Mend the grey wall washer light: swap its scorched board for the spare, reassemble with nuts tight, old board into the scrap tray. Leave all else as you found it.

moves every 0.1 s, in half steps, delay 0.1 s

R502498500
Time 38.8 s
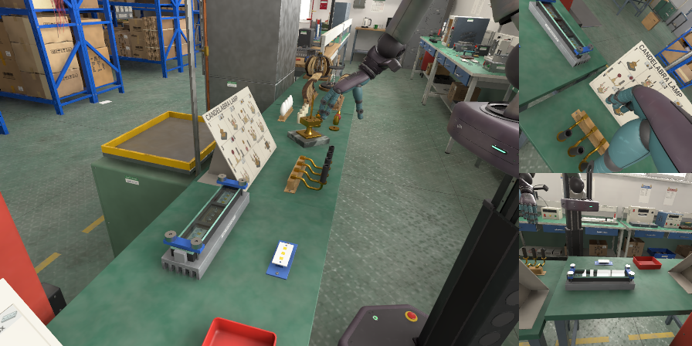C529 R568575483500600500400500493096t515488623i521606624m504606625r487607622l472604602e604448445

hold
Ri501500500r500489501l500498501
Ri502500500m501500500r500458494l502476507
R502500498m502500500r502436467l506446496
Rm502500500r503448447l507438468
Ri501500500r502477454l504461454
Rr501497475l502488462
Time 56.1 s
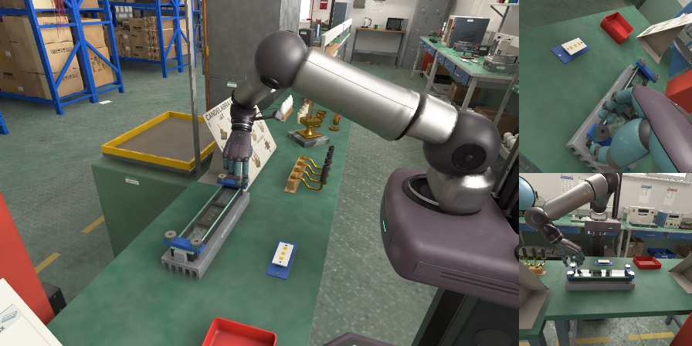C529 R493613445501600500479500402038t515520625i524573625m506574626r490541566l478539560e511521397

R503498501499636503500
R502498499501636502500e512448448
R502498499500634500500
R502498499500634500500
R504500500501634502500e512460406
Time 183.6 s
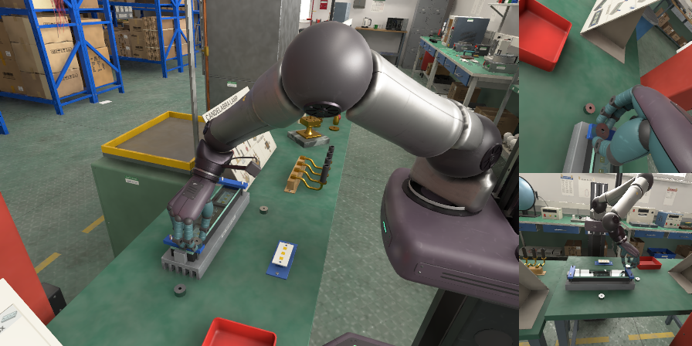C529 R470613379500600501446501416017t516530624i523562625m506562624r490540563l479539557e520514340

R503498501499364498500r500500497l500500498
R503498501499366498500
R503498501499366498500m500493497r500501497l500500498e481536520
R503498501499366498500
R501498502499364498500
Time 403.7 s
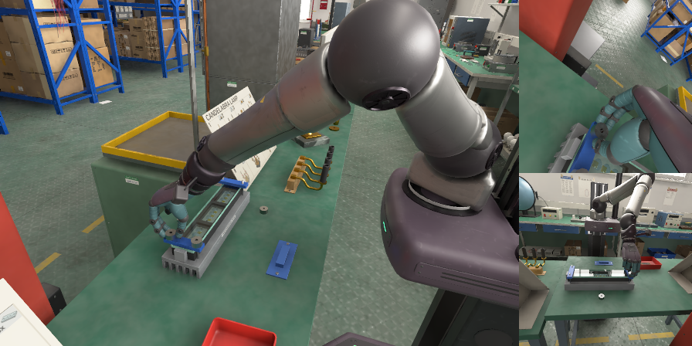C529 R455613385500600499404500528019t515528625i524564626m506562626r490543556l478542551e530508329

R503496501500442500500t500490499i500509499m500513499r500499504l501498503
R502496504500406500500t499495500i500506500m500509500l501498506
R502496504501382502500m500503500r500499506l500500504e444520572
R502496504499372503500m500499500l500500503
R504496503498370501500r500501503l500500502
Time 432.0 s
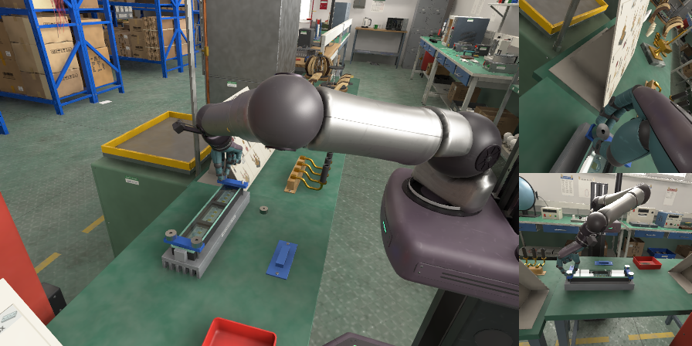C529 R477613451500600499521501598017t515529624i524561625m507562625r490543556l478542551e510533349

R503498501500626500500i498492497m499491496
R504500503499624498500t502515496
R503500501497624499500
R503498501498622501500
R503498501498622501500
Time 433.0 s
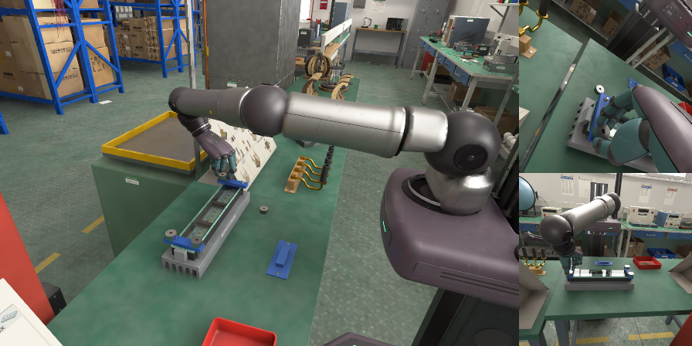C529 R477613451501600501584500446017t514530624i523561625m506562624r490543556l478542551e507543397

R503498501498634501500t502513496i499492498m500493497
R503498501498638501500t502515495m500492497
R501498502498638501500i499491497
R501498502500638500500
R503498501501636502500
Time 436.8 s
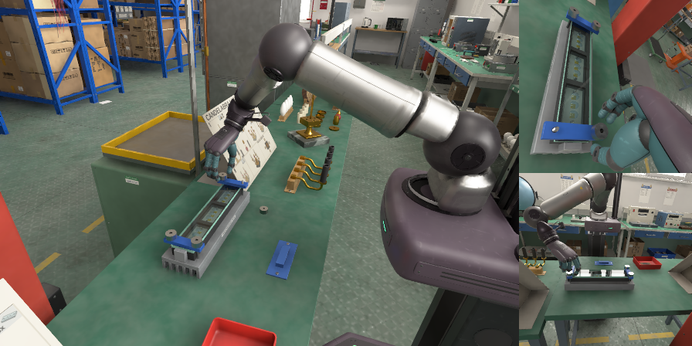C529 R477612451500600500438500421038t515520624i524573625m507573625r490540566l479539559e513520401

R504498500499372498500
R503500501499370498500
R503500501499368498500
R502500499499368498500
R501498497499370498500
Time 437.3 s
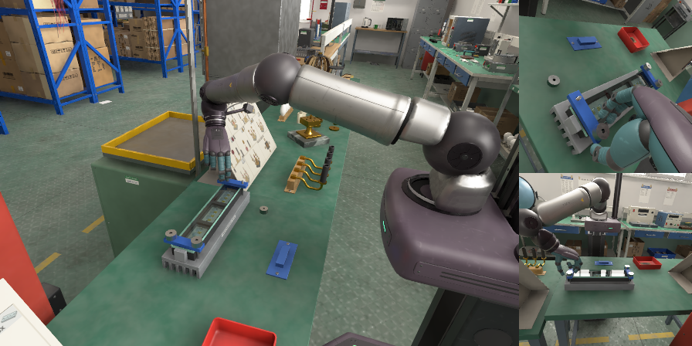C529 R477612451500600500529500404038t515520624i524573625m507573625r490540566l479539559e511533407

R501498497499370498500
R501498497500370500500
R501500497500368500500
R501498497500368500500
R502498499502368499500e486492355
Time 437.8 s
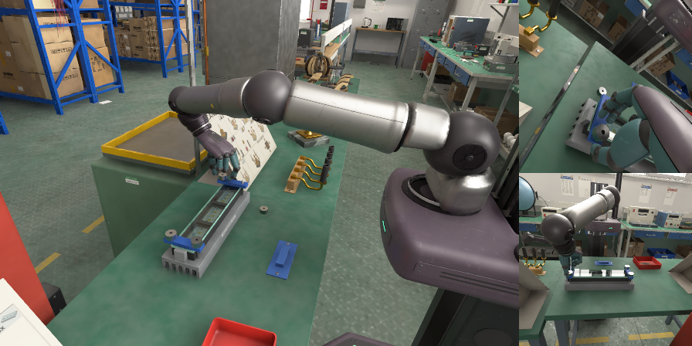C529 R477612451499600500595500470038t515520624i524573625m507573625r490540566l479539559e506538393

R503498498502368499500e495506338
R503496498502368499500e506512337
R503496501503368501500e517506349
R504496503503368501500
R504496503504368503500
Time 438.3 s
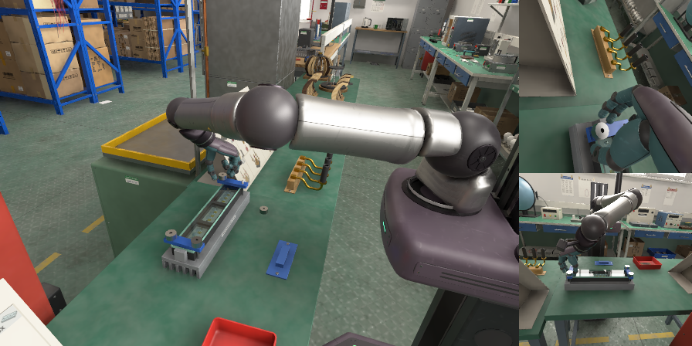C529 R477613451500600498579501562038t515520624i524573625m507573625r490540566l479539559e506537362

R504496503504368503500
R505500502504368503500
R507500501504392503500
R506498499504434503500
R504496500
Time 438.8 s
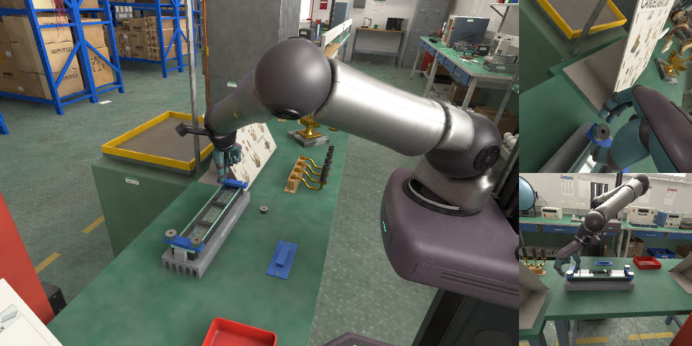C529 R477613451501600499495501600038t515520624i524573625m507573625r490540566l479539559e513517355

hold
R503498501501498502500
hold
hold
Rt500504500i499495500m500495500
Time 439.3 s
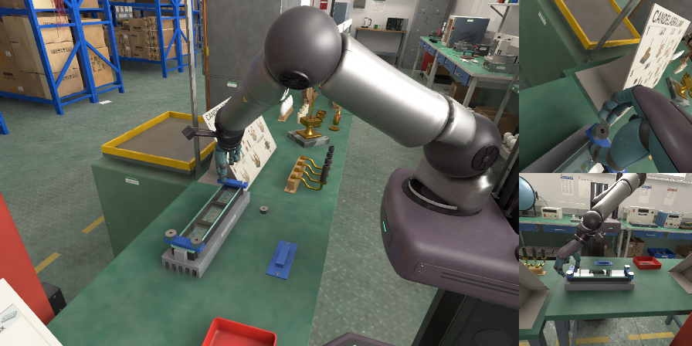C529 R477613451500600500482500598038t515520624i524573625m507573625r490540566l479539559e515511358

R503498501500502500500
Rt500504500i500495500m500495500
R503500501500502500500t500504500i500495500m500495500
R503500501500502500500i500496500m500495500
Rt500504500i500495500m500495500
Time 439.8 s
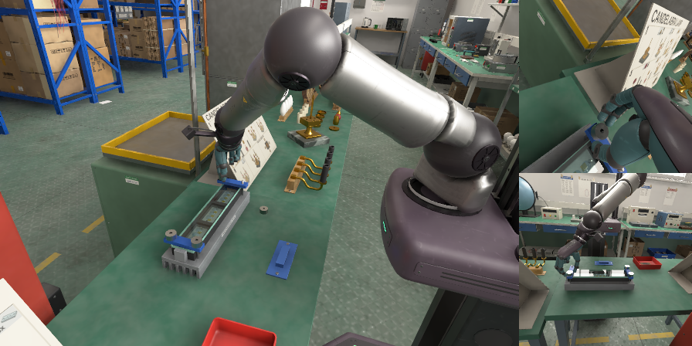C529 R477612451500600500483500599028t515525624i524568625m507567625r490540566l479539559e515511357

R501498502500502500500t500504500i500495500m500495500
R501498502500510500500t500504500i500495500m500495500
R503500501500544500500t501500500i500499500m500499500
R502500499500584500500t501506499i499497499m499497499r500500499l500500499
R502500499500614500500t502514496i499495498m499495497r500500497l501500497e465640469
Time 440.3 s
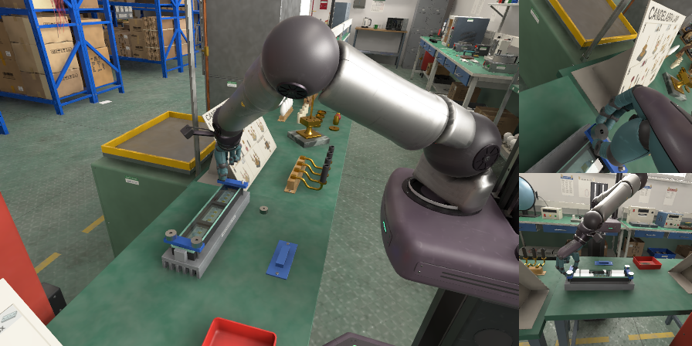C529 R477612451500600500492500600020t515527625i524563626m507562626r490540566l479539559e514516354

R500498500502628499500t502518494i499492497m499493496
R503498501502632499500t502516495r500500497
R504498503502630499500t503516495i498491497m500490496r500500497l501501497
R504498503500628500500
R504496503500626500500r500500497
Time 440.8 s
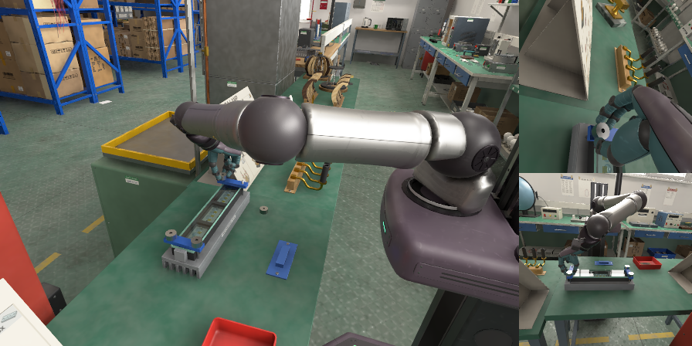C529 R477613451500600501572500569017t514530624i524562625m506562625r490540562l479539556e506540357

R504496503498624501500r500501497l500500498
R504498503497624499500
R504498503498624501500r500501497l500500498
R504496503498624501500
R504496503498626501500e528480624
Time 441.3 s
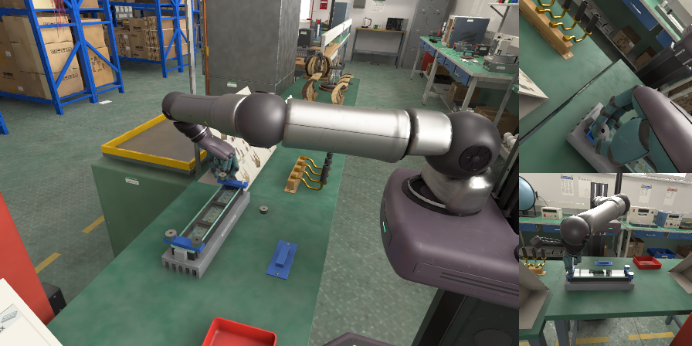C529 R477613451500600501599500485017t514530624i523562625m506561625r490541558l479540553e504545385

R505496504496628502500m499492497r500501499l500501499e533462610
R504496503496632502500
R504496503499636503500
R503496501499638503500t504517495i499492498r499501499l500501499
R503496501499638503500
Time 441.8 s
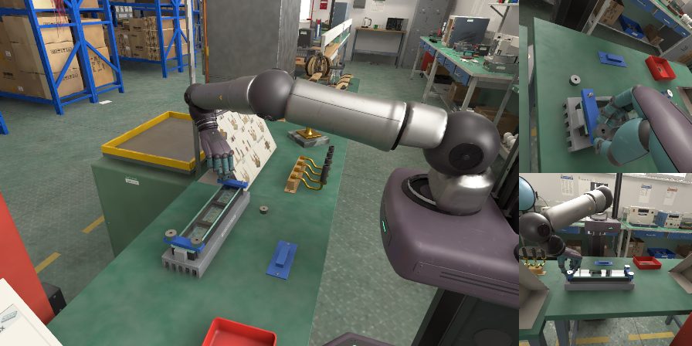C529 R477613451501600501546500411017t513530624i523561625m505561625r490542557l478541551e510538405

R504496503499638503500
R504496503499638503500
R503496501499634503500
R503496501499630503500
R503498501500626500500
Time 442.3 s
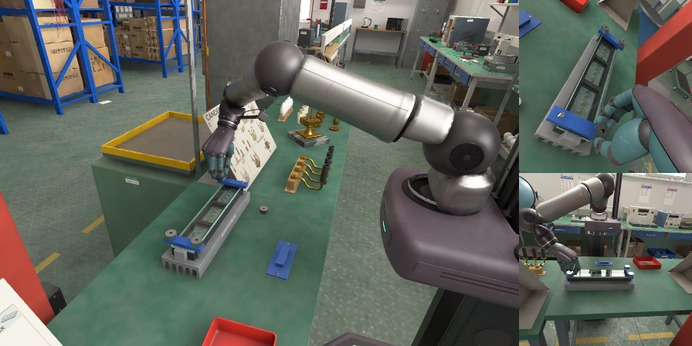C529 R477613451500600500450500413017t514530624i524562625m505561625r489542556l478542551e512525401

R503498501500624500500
R503496501500624500500
R503496501503622501500
R504498500503622501500
R504498500503624501500
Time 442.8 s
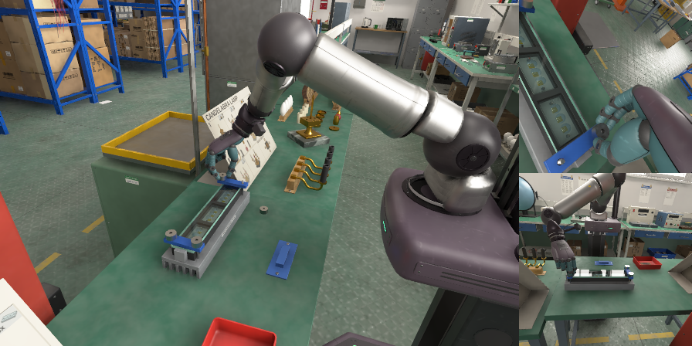C529 R477613451500600499401500487017t515530624i524562625m505561625r489542556l478542551e513513386

R504498500502626499500e512478397
R504496500502622499500
R503496501503590501500
hold
hold
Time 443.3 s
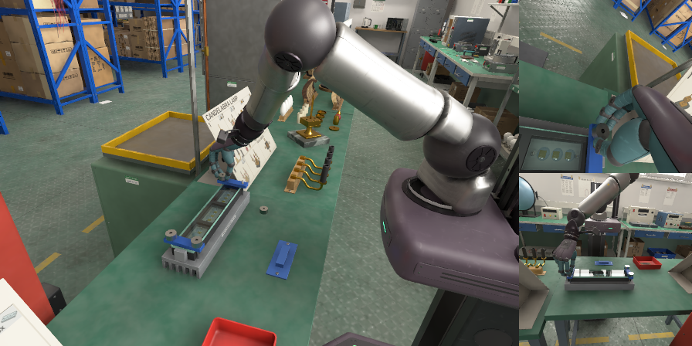C529 R477613451500600499421501562017t514530624i524562625m505561625r489542556l478542551e515507368

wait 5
R504496500
hold
hold
Rt502513496i499492497m500493497r500501500
Rt501505499i499497499m500497499
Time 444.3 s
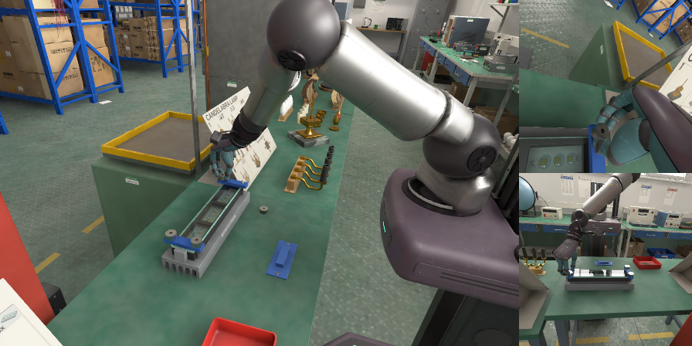C529 R477613451500600500430500572017t515530624i524562625m505561625r490543556l478542551e516507366

R503496501t500499500i500501500m500501500r500499500
R503496501500492500500t500497500i500503500m500503500r500499500
R503496501500458500500t500495500i500505500m500505500
R503496501500420500500t500490500i500511500m500511500r500499502l500500503e487514551
R504498503500394500500t500493501i500509500m501511500r500499506l500499503
R502498503498382501500i500505500m501506500r500499505l501498506
R504498503498380501500t501500500l500499503e490528602
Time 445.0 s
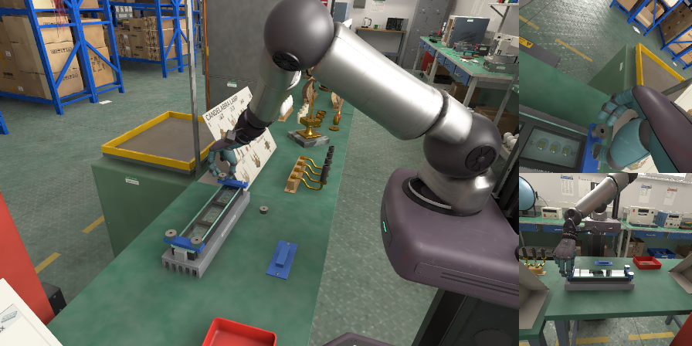C529 R477612451500600500409500542037t514521624i524573626m506572626r490541558l478541553e514508373

R505498502498378501500r500501504l501498503
R505498502498380501500l501499503
R505498502498380501500
R504498500498380501500r500500502
R504500500497380499500l500500501
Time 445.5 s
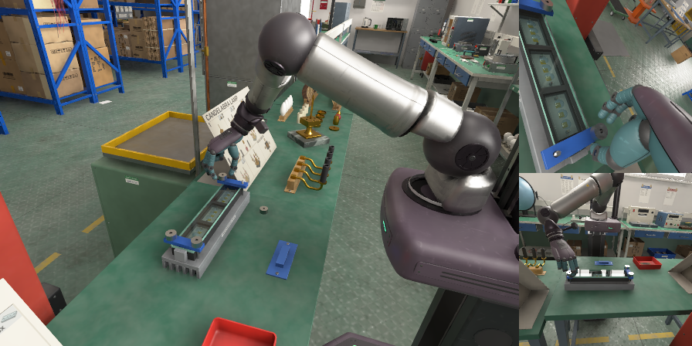C529 R477612451500600501410500456038t515521624i524573626m506574626r490541564l479539558e513515392

R504500500497376499500r500499501l500500501e494568560
R504500500497374499500r500499501
R504500500499372498500
R504500500499370498500
R503498501500370500500
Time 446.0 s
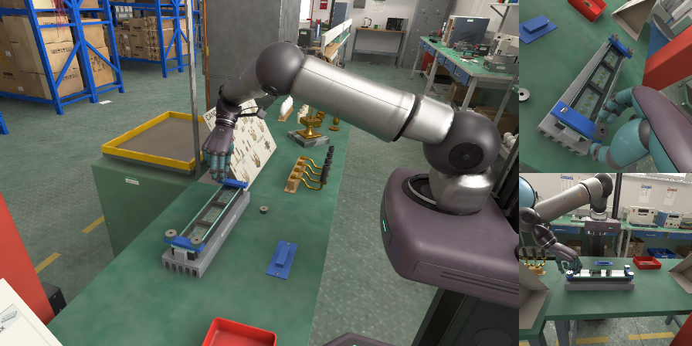C529 R477612451500600500480500402037t515521624i524573626m506574626r490540566l479539559e512528405

R503498501500370500500
R502498499499370498500
R501500497499370498500
R501500497499370498500
R501500497500370500500
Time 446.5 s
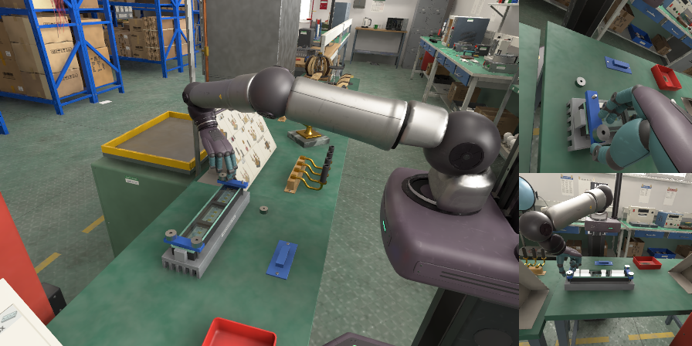C529 R478612451500600500570500428037t515521624i524573626m506574626r490540566l479539559e509539403

R501498497502368499500
R501496497502368499500
R502496499502368499500e492488354
R502498499502368499500e501506344
R503498501502368499500
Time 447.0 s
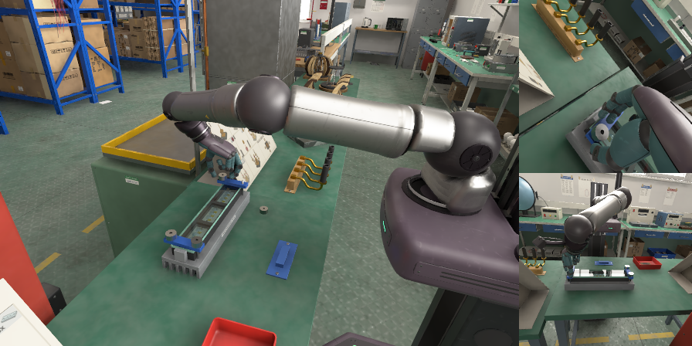C529 R477612451500600499599501517037t515521624i524573626m506574626r490540566l479539559e505537378

R503496501503368501500e522480367
R503496501503370501500
R504498500503372501500e532442418
R504500500504372503500
R505500502504374503500
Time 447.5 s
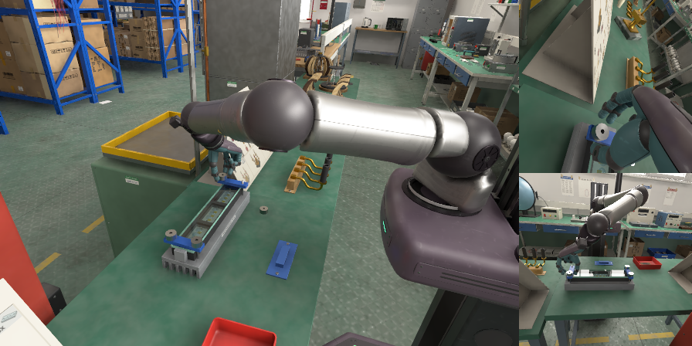C529 R477613451500600498542501591037t515521624i524573626m506574626r490540566l479539559e509531352

R507498501504406503500
R507496501504448503500
hold
hold
hold
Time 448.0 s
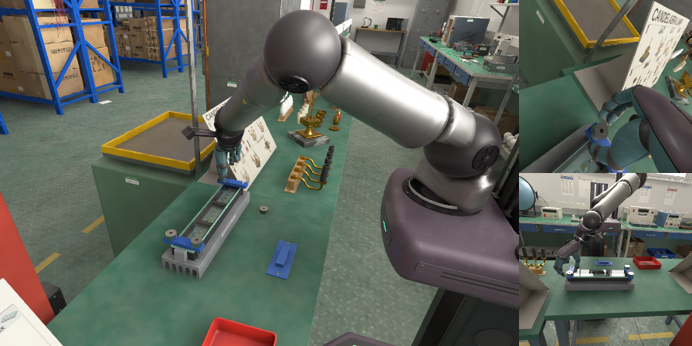C529 R478613451500600500483500599037t515521624i524573626m506574626r490540566l479539559e515512357

hold
hold
R501500502t500503500i500496500m500496500
Rt500505500i500494500m500494500
Ri500494500
R501498502500502500500t500504500i500494500m500494500
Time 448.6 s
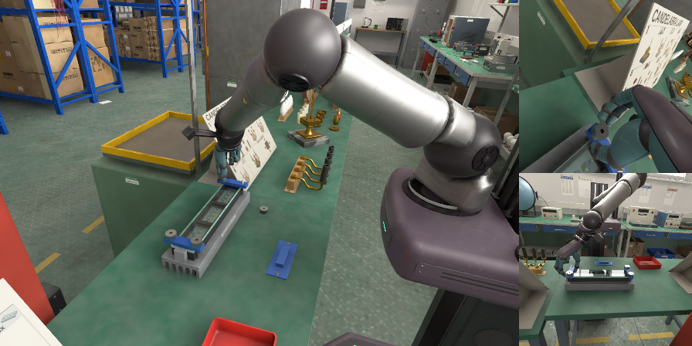C529 R477613451500600500483500599030t515524624i524569626m506569626r490540566l479539559e515512357

Rt500504500i500494500m500494500
Ri500494500m500494500
R503500501500502500500t500504500i500494500m500494500
R503500501498510501500t500499500m500494500
R503500501498544501500t500506498i499496498m500497498r500500499
